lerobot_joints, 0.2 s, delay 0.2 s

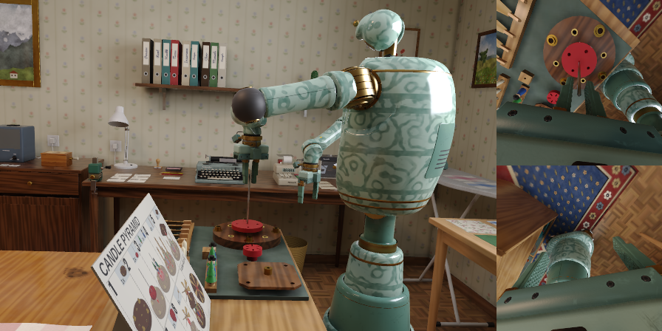R joints 75 35 -114 100 -132 70 -125, 370 -173 85, 0 1 -100, 0 -100 -1, 110. L joints 71 61 -86 120 104 -99 65, 352 267 220, 0 0 -100, -44 -90 0, 20. Torso joints 455. Base. Camera -486 1351 483, 61 -78 -15, -78 -62 5
{"right_j1.pos": 75.3, "right_j2.pos": 35.4, "right_j3.pos": -114.5, "right_j4.pos": 100.1, "right_j5.pos": -131.6, "right_j6.pos": 70.1, "right_j7.pos": -125.4, "right_grip.pos": 100, "left_j1.pos": 70.7, "left_j2.pos": 60.9, "left_j3.pos": -86.0, "left_j4.pos": 120.5, "left_j5.pos": 104.1, "left_j6.pos": -99.5, "left_j7.pos": 65.0, "left_grip.pos": 19, "t1.pos": 455.5, "forward.pos": 0.0, "left.pos": 0.0, "turn_left.pos": 0.0}

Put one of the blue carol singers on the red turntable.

{"right_j1.pos": 75.3, "right_j2.pos": 35.5, "right_j3.pos": -114.5, "right_j4.pos": 100.1, "right_j5.pos": -131.6, "right_j6.pos": 70.2, "right_j7.pos": -125.4, "right_grip.pos": 100, "left_j1.pos": 78.2, "left_j2.pos": 64.8, "left_j3.pos": -83.0, "left_j4.pos": 124.8, "left_j5.pos": 114.7, "left_j6.pos": -105.4, "left_j7.pos": 64.4, "left_grip.pos": 19, "t1.pos": 455.5, "forward.pos": 0.0, "left.pos": 0.0, "turn_left.pos": 0.0}
